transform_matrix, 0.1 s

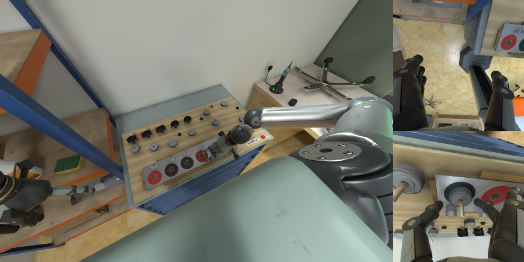R 385 -292 908, 34 11 -94, -22 97 3, 60, tips 0 -40 145, 23 94 136, 0 38 147, -23 94 136. L 348 312 1105, 0 0 -100, 0 -100 0, 126, tips 0 76 145, 23 -74 147, 0 -74 147, -23 -74 147. Base. Camera 120 -32 1555, 52 -25 -81, -43 -90 0
right matrix: -0.915 -0.221 0.337 0.385 -0.196 0.975 0.108 -0.292 -0.352 0.032 -0.935 0.908; gripper: 0.060; thumb: 0.000 -0.040 0.145; index: 0.023 0.094 0.136; middle: 0.000 0.038 0.147; ring: -0.023 0.094 0.136
left matrix: 1.000 0.000 -0.003 0.348 0.000 -1.000 0.001 0.312 -0.003 -0.001 -1.000 1.105; gripper: 0.126; thumb: 0.000 0.076 0.145; index: 0.023 -0.074 0.147; middle: 0.000 -0.074 0.147; ring: -0.023 -0.074 0.147
base: 0.000 0.000 0.000

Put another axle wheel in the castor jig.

right matrix: -0.890 -0.330 0.314 0.379 -0.297 0.943 0.148 -0.309 -0.345 0.039 -0.938 0.927; gripper: 0.068; thumb: 0.000 -0.045 0.145; index: 0.023 0.101 0.130; middle: 0.000 0.042 0.147; ring: -0.023 0.101 0.130
left matrix: 1.000 0.000 -0.002 0.347 0.000 -1.000 0.000 0.313 -0.002 0.000 -1.000 1.105
